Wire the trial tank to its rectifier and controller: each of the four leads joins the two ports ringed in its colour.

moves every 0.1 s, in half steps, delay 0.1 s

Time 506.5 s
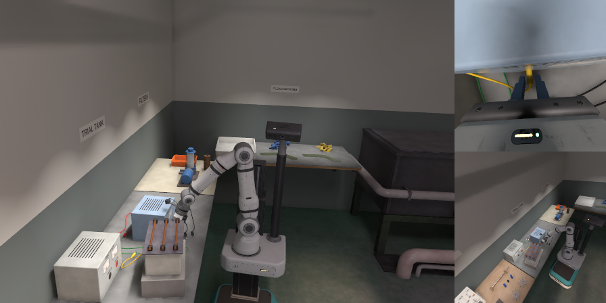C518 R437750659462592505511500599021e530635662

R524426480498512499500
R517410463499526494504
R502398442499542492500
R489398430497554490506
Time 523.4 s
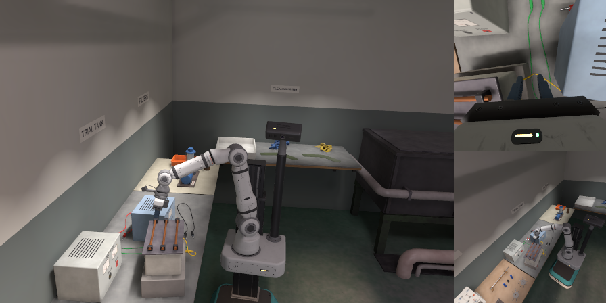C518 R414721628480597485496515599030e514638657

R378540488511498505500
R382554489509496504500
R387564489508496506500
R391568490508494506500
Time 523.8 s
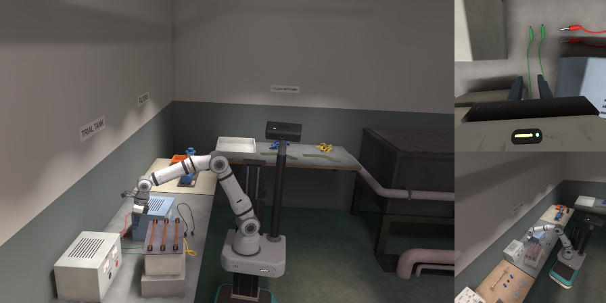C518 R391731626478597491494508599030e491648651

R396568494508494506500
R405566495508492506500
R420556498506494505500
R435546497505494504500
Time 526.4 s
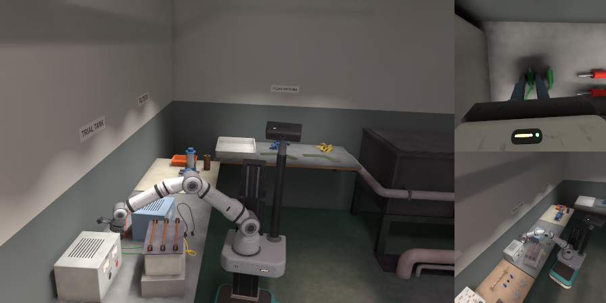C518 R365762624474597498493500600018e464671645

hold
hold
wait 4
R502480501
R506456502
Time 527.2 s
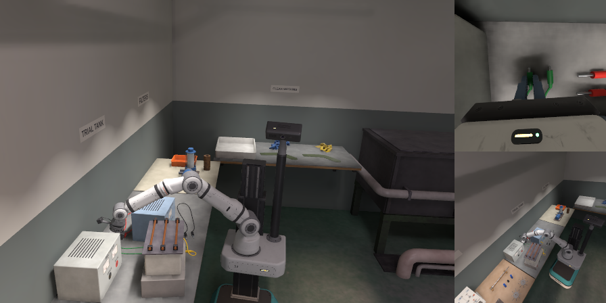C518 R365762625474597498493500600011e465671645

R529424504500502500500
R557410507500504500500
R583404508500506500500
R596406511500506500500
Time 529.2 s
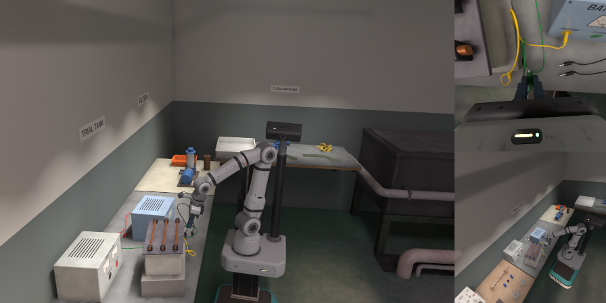C518 R469732628474596498490499599011e557637673

R527562418
R515552429
R505536449
R500524466
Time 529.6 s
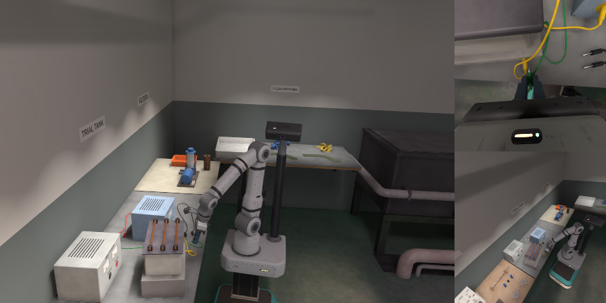C518 R473742615474597498490499599011e546635668

R500512483
hold
hold
hold
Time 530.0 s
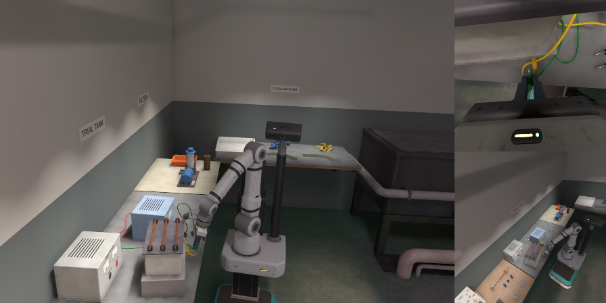C518 R473744612474597497490500599011e544635666

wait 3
R501500481
R503502462
R502504447
R502506442
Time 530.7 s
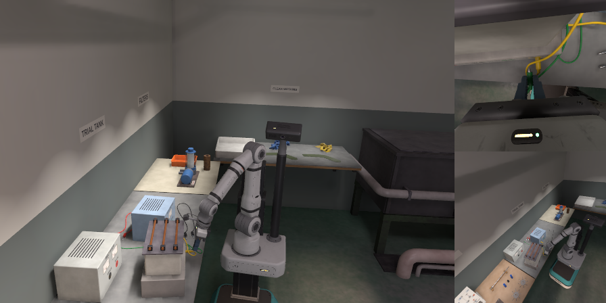C518 R473745606474597498490500599011e540635663

R500516448
R495528459498500499500
R488530476
R484526488
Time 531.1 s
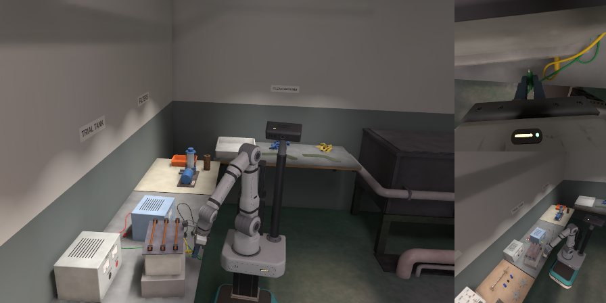C518 R472749597475597497490500599011e534635655

R482514497
R484506498
R487500498
R490500500
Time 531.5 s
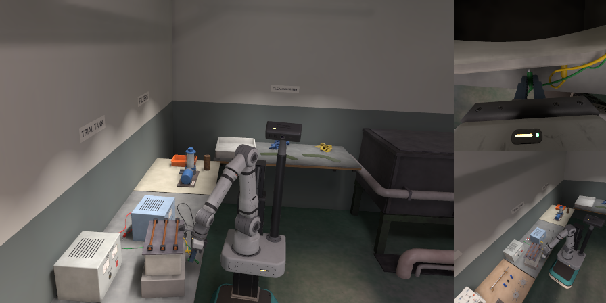C518 R469751597475597497490500599011e531635653

R493498500
hold
hold
R486498499
R478498499
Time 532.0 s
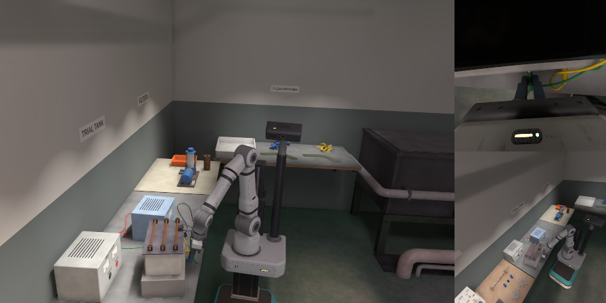C518 R468751597476597497490500599011e531636652

R474498498
R472498497
R476498500
hold
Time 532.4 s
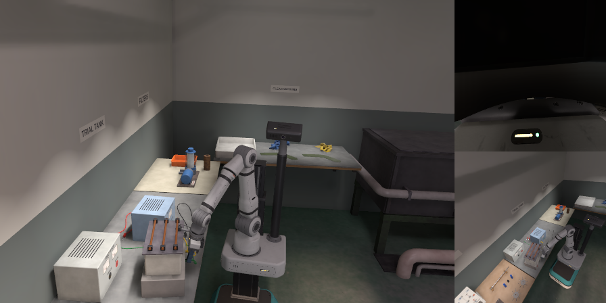C518 R467751596477597498490500599011e529636651

R477498498
hold
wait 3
R484498498
R490498500
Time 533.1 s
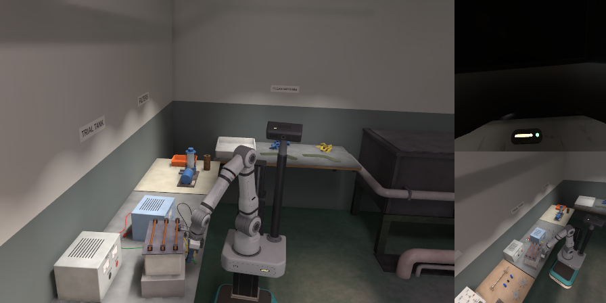C518 R467751596477597498490500599011e529636651

R496498499
R500498500
R502498501
hold
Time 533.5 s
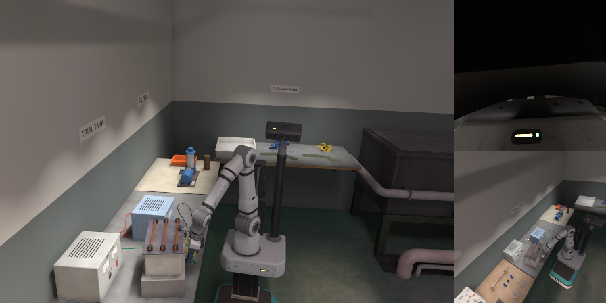C518 R467752596475597497490500599011e530636652

hold
R502498501500500500510
hold
hold
hold
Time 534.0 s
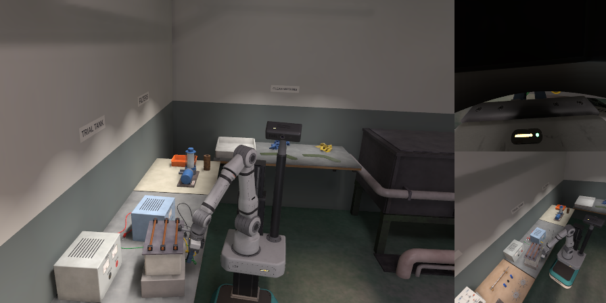C518 R467751596475597497490500599021e530636652

hold
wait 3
R508480499
R518460503
R524438525502496501500
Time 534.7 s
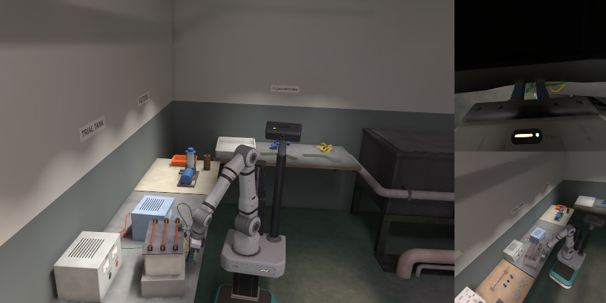C518 R469746597475597497490500599021e533635655

R521430552502492501503
R507428582499488502500
R493434601499484502504
R471442608500478503500
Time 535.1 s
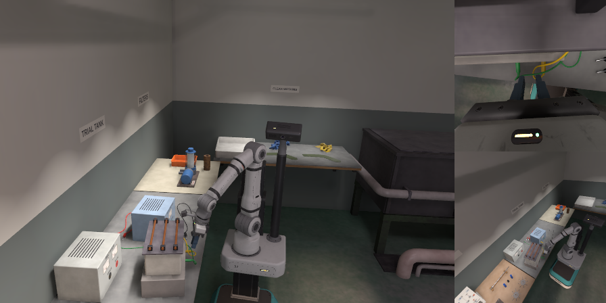C518 R470732614474596494480501598025e548635670

R454448605502474501500
R430454593500474503500
R412458580500478503503
R394466554500482503500
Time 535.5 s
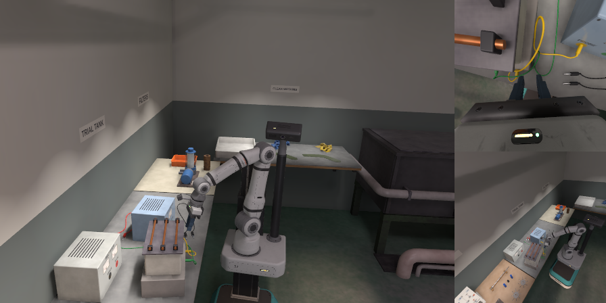C518 R455723631474596489464501593028e555636668

R379474531500486503500
R369486511500490503500
R364494503
R364504500500500503500
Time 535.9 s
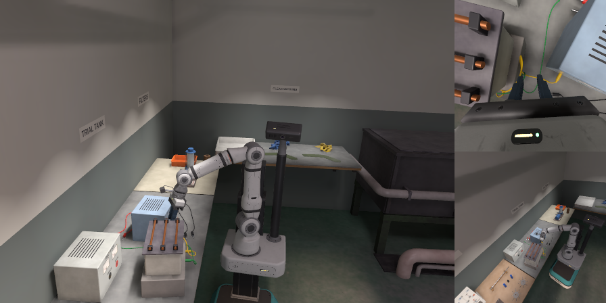C518 R430720634474596487458501591028e535635661

R364512503500504503500
R367518502499508504500
R367524502499510504500
R367528500499510504500
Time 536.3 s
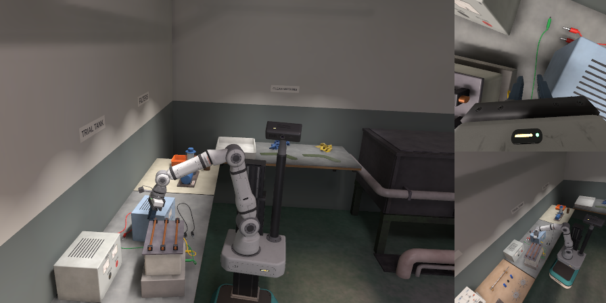C518 R404724634472595488463500593028e511639657

R368532498499510504500
R369538496499512504500
R375546498499514504500
R390562499500518503500
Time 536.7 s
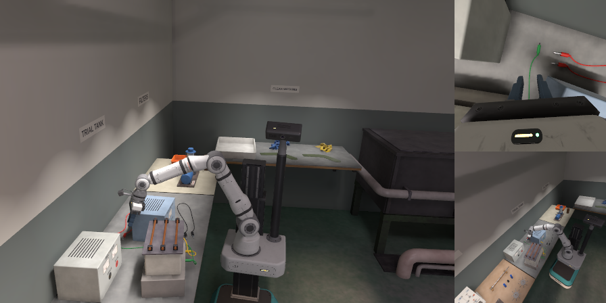C518 R381730634469595490469500595028e488649654

R410574501500520503500
R433576503499522504500
R454568506498520503500
R472550504499516502500
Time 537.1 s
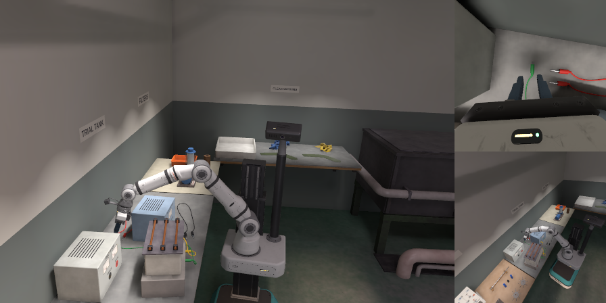C518 R367744635467594494483500598028e474660652

R483536503500510503500
R493518500
R497506500500502500500
R500500500
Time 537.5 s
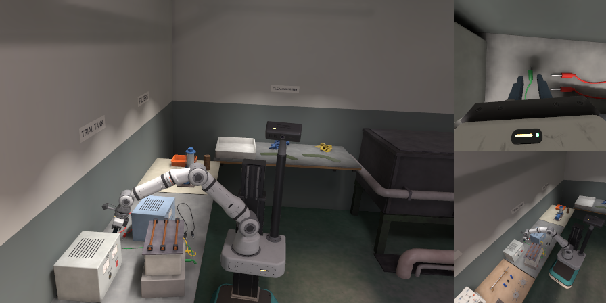C518 R365749635466594496487500599028e471662652

hold
hold
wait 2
R500520500500502500493
R501542498500506500500
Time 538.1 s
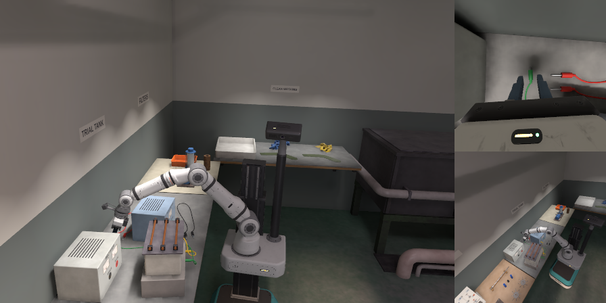C518 R365750635466594496488500599026e471663651

R501558498500506500500
R501556498500504500500
R500542500
R500530500500502500500
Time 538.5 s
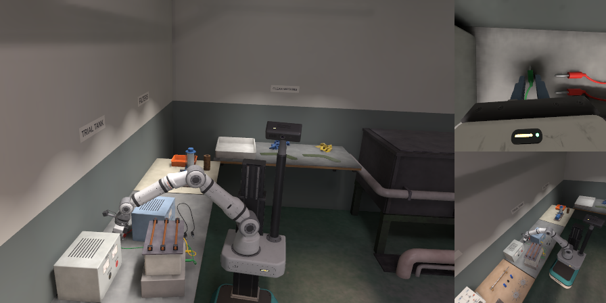C518 R365761635466594497491500600021e468666651

hold
hold
R500504500500500500479
hold
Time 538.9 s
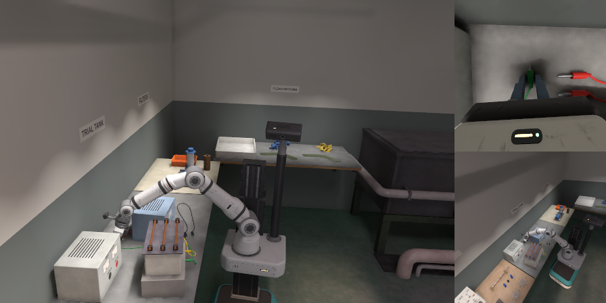C518 R365762635466594497491500600021e468666650

hold
hold
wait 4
R494482501
R491458499500498500500
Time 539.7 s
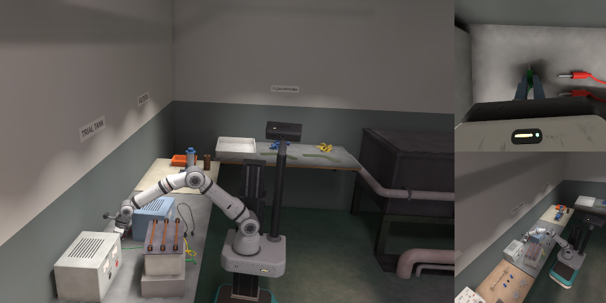C518 R365762635466594497491500600011e468666650

R499422494500494500500
R515402489500488500500
R539390487500484500500
R563394489500482500500
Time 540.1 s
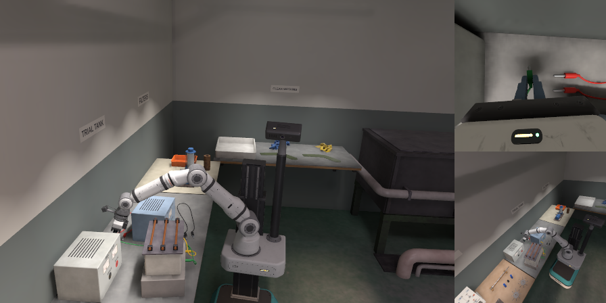C518 R367744633466594495484500599011e475659651

R588412495500484500500
R606432500500484500500
R620452505501486498500
R626462507501488498500
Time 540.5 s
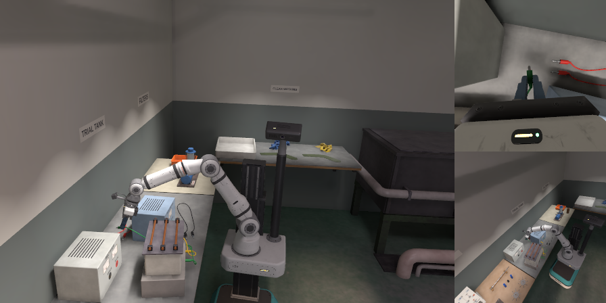C518 R387728633466594491473500596011e495646654

R627470509500490497500
R630474508498490499500
R630480508498492499500
R631488506
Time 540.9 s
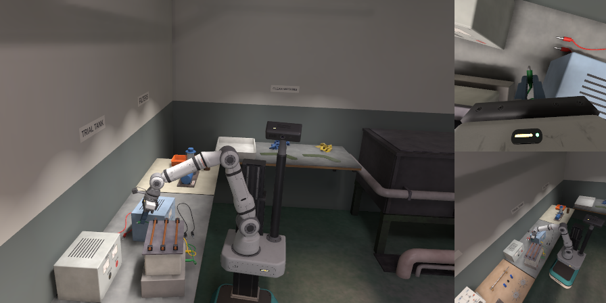C518 R410723634467594488468500595011e519637658

R625500512501502498500
R618516521501508498500
R599538545501520498500
R578556566501532498500
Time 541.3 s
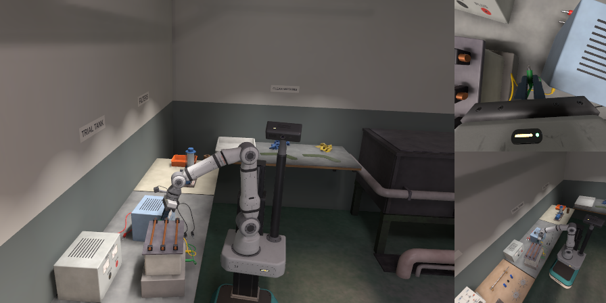C518 R437726639466594490472500596011e541635663

R549568582501540498500
R528568587501540498500
R511560580500536500500
R503548567500530500500
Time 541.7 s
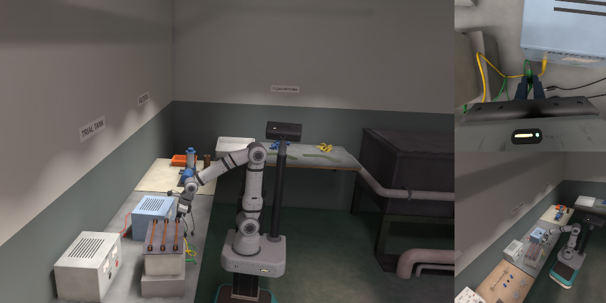C518 R444737654466594498496500600011e543635663

R500534547500522500500
R498522530501514498500
R499510514
R499504504502502501500
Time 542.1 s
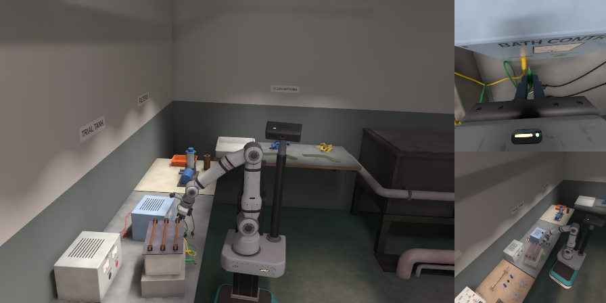C518 R444744663466594503510500600011e540635662

hold
hold
hold
hold
hold
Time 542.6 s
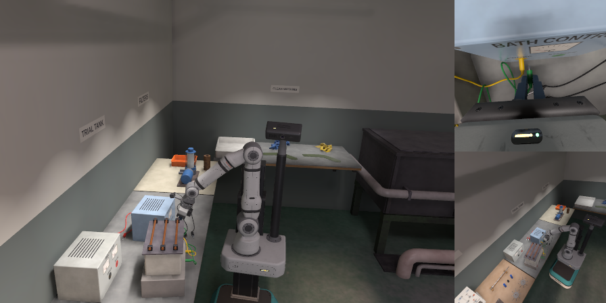C518 R444744663466594504510500599011e540635662

R497508520
R497516542
R496524559
R497524562
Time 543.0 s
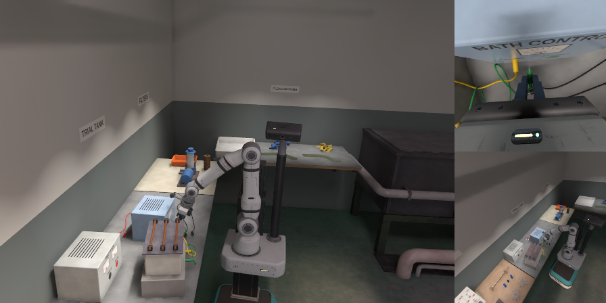C518 R443748671466594503510500599011e537635663

R497524562501500498500
R494522555
R490516537
R486506519500500500500
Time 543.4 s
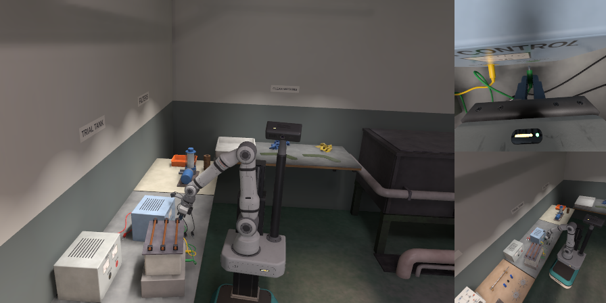C518 R442751681466594503510500600011e531635664

R483500507
R485498504
hold
hold
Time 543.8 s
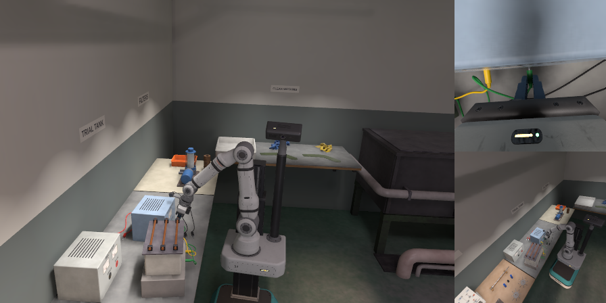C518 R440751681467594503509500600011e529635665

R494500501
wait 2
R484500501
R476500502
R470498503
R466498505
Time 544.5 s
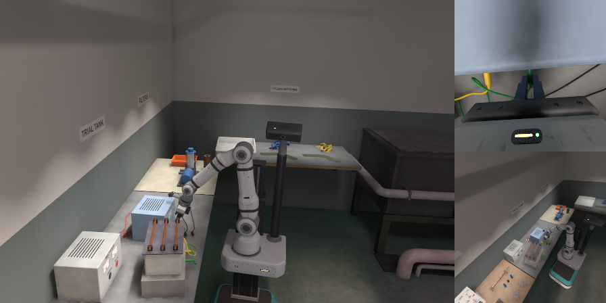C518 R439752681469595503510500600011e526635665

R469498505
R476500502
hold
hold
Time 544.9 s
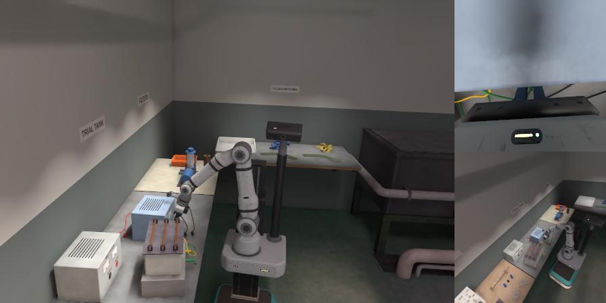C518 R438751682469595503510500600011e525636665

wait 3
R486500502
R492500501
R494500501
R499500502502500504510
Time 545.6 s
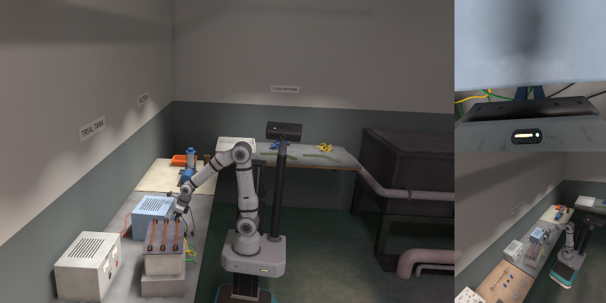C518 R438751682467594503510500600011e526636665

R500500500500500503509
hold
hold
hold
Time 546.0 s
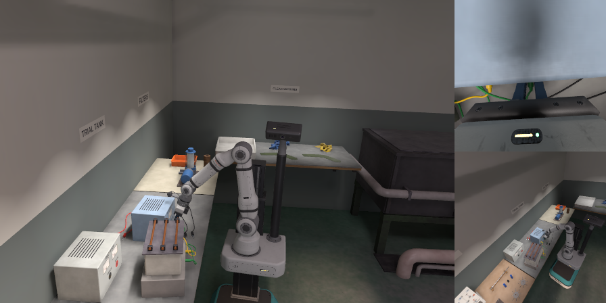C518 R438751682466594503510500600020e527635665

R508504499501500506500
R514506498501500508500
R513504499
hold
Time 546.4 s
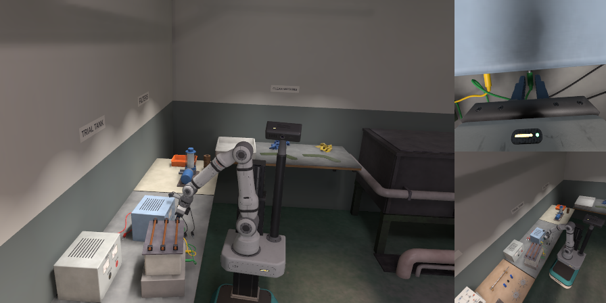C518 R439752681463593504510500600020e529635665

hold
hold
R500500500500500500480
hold
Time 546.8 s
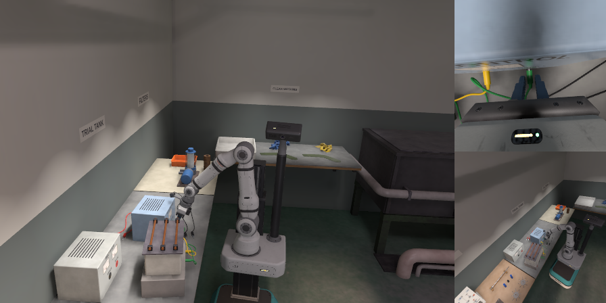C518 R440752682463593504510500600017e529635665

hold
hold
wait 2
R490500500
R479500502
